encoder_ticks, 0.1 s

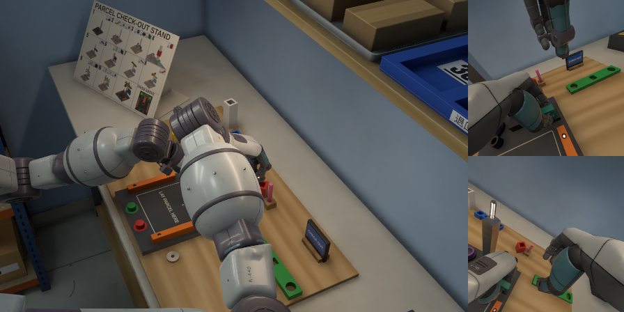R joints 96 20 -72 108 41 -99 76, 702 99 206, 0 0 -100, 100 0 0, 49, tips 21 24 153, 30 92 155, 6 93 154. L joints 41 35 -19 122 33 -79 39, 663 169 68, 4 -27 -96, -100 3 -5, 12, tips 21 -40 153, 29 -73 154, 5 -72 155. Torso joints 482. Base. Camera 268 -699 1057, 35 67 -65, 90 -44 3
3140,2276,1226,3274,2512,924,2907,49,21,24,153,30,92,155,6,93,154,2510,2447,1827,3435,2428,1147,2491,12,21,-40,153,29,-73,154,5,-72,155,482,0,0,2048

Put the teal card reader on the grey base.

3140,2275,1226,3274,2512,924,2907,49,22,23,153,30,92,155,6,93,154,2510,2447,1827,3436,2427,1146,2492,0,22,-46,151,29,-68,153,6,-69,154,482,0,0,2048
